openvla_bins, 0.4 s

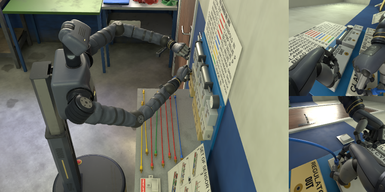R 291 -142 1833, 80 1 60, 0 -100 2, 8, tips 21 31 107, 18 61 108, 6 46 62, -9 44 55, -23 43 50. L 270 -219 1748, 77 64 -3, 1 3 100, 0, tips 17 -40 106, 20 -52 108, 7 -43 68, -10 -41 60, -21 -40 55. Base. Camera 2197, 1 -73 -68

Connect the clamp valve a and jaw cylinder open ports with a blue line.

125 128 129 128 128 128 16 126 129 127 128 128 128 128 127 136 127 126 134 128 125 134 128 128 128 128 128 128 0 128 128 128 128 128 128 128 128 128 128 128 128 128 128 128 128 128 128
